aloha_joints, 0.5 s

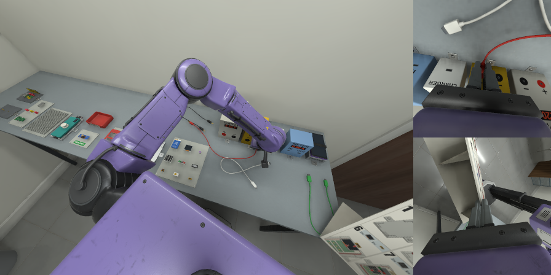R joints 152 58 5 62 7 -147 -31, 376 -595 282, -47 17 -87, -81 30 50, 2. L joints 109 3 49 90 -76 -64 121, 536 7 51, 36 10 -93, -26 97 0, 11. Torso joints 798. Base. Head 32 56. Camera 111 37 652, 47 30 -83, 53 -85 0
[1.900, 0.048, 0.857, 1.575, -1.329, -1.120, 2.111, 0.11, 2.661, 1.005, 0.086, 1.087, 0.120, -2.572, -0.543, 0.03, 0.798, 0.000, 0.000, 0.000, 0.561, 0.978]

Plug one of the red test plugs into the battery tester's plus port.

[1.877, 0.060, 0.867, 1.540, -1.332, -1.127, 2.078, 0.00, 2.654, 1.000, 0.084, 1.082, 0.132, -2.578, -0.543, 0.00, 0.799, 0.000, 0.000, 0.000, 0.561, 0.978]
